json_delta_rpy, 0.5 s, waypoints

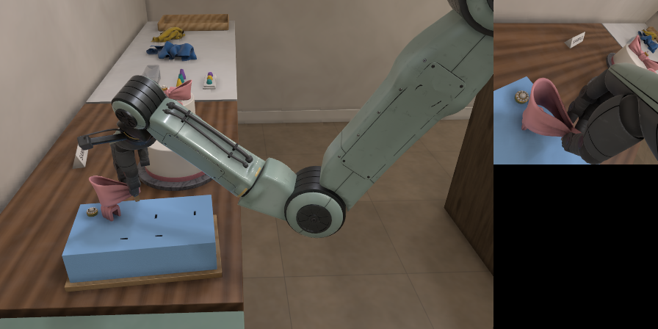R 654 156 1022, -1 0 -100, 87 -49 -1, 9, tips 20 42 148, 30 72 150, 8 68 150, -13 50 68. Base. Camera 14 631 1523, 50 -70 -51, -82 -58 -1

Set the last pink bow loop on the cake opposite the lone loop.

{"arm": {"position": {"x": 49.9, "y": -91.2, "z": 10.5}, "rotation": {"roll": 0.1, "pitch": -0.6, "yaw": 21.3}, "grip": 0.00, "thumb": {"thumb_x": 1.0, "thumb_y": 9.9, "thumb_z": -2.7}, "index": {"index_x": -0.7, "index_y": -4.8, "index_z": -1.5}, "middle": {"middle_x": -0.3, "middle_y": -4.9, "middle_z": -2.0}, "ring": {"ring_x": -1.0, "ring_y": 1.9, "ring_z": -0.7}}, "base": {"forward": 0.4, "left": 0.0, "turn_left": 0.0}}
